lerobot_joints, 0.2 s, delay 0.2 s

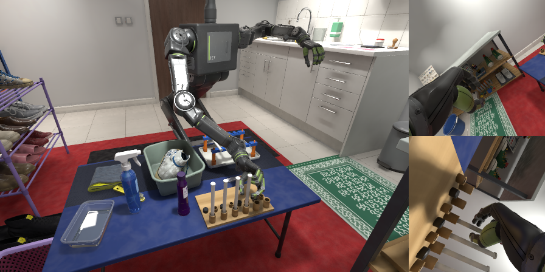R joints 38 21 -72 51 -45 -56 40, 628 -313 100, 45 -85 -25, 88 47 0, 23, tips 15 28 124, 23 66 125, 7 66 125, -10 40 66, -21 39 59. L joints 73 113 -74 121 119 -29 -28, 394 411 446, 36 -14 -92, -85 35 -39, 30, tips 15 -24 124, 21 -69 126, 4 -70 125, -13 -71 121, -27 -72 110. Torso joints 254. Base. Camera 980 -777 631, -70 54 -47, 61 79 0
{"right_j1.pos": 38.3, "right_j2.pos": 21.1, "right_j3.pos": -72.3, "right_j4.pos": 51.0, "right_j5.pos": -45.2, "right_j6.pos": -56.1, "right_j7.pos": 39.5, "right_grip.pos": 24, "right_thumb_x.pos": 15.1, "right_thumb_y.pos": 28.2, "right_thumb_z.pos": 124.5, "right_index_x.pos": 23.4, "right_index_y.pos": 65.6, "right_index_z.pos": 125.0, "right_middle_x.pos": 6.8, "right_middle_y.pos": 65.9, "right_middle_z.pos": 125.3, "right_ring_x.pos": -9.6, "right_ring_y.pos": 40.0, "right_ring_z.pos": 66.3, "right_little_x.pos": -21.3, "right_little_y.pos": 38.8, "right_little_z.pos": 59.3, "left_j1.pos": 72.7, "left_j2.pos": 112.8, "left_j3.pos": -74.3, "left_j4.pos": 121.0, "left_j5.pos": 118.9, "left_j6.pos": -28.7, "left_j7.pos": -27.7, "left_grip.pos": 32, "left_thumb_x.pos": 15.3, "left_thumb_y.pos": -24.4, "left_thumb_z.pos": 124.2, "left_index_x.pos": 21.0, "left_index_y.pos": -69.5, "left_index_z.pos": 125.6, "left_middle_x.pos": 4.0, "left_middle_y.pos": -70.1, "left_middle_z.pos": 125.5, "left_ring_x.pos": -12.6, "left_ring_y.pos": -70.7, "left_ring_z.pos": 121.3, "left_little_x.pos": -27.3, "left_little_y.pos": -72.3, "left_little_z.pos": 109.5, "t1.pos": 253.6, "forward.pos": 0.0, "left.pos": 0.0, "turn_left.pos": 0.0}

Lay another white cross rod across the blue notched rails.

{"right_j1.pos": 38.3, "right_j2.pos": 21.1, "right_j3.pos": -72.3, "right_j4.pos": 51.0, "right_j5.pos": -45.2, "right_j6.pos": -56.2, "right_j7.pos": 39.5, "right_grip.pos": 12, "right_thumb_x.pos": 15.0, "right_thumb_y.pos": 34.2, "right_thumb_z.pos": 124.5, "right_index_x.pos": 23.5, "right_index_y.pos": 61.7, "right_index_z.pos": 125.0, "right_middle_x.pos": 6.5, "right_middle_y.pos": 59.8, "right_middle_z.pos": 125.4, "right_ring_x.pos": -9.6, "right_ring_y.pos": 40.2, "right_ring_z.pos": 65.5, "right_little_x.pos": -21.1, "right_little_y.pos": 38.8, "right_little_z.pos": 59.4, "left_j1.pos": 72.7, "left_j2.pos": 112.8, "left_j3.pos": -74.3, "left_j4.pos": 121.0, "left_j5.pos": 118.9, "left_j6.pos": -28.7, "left_j7.pos": -27.7, "left_grip.pos": 32, "left_thumb_x.pos": 15.4, "left_thumb_y.pos": -24.2, "left_thumb_z.pos": 124.3, "left_index_x.pos": 21.0, "left_index_y.pos": -69.7, "left_index_z.pos": 125.6, "left_middle_x.pos": 4.0, "left_middle_y.pos": -70.2, "left_middle_z.pos": 125.5, "left_ring_x.pos": -12.6, "left_ring_y.pos": -70.8, "left_ring_z.pos": 121.3, "left_little_x.pos": -27.4, "left_little_y.pos": -72.4, "left_little_z.pos": 109.5, "t1.pos": 253.6, "forward.pos": 0.1, "left.pos": 0.1, "turn_left.pos": 0.0}
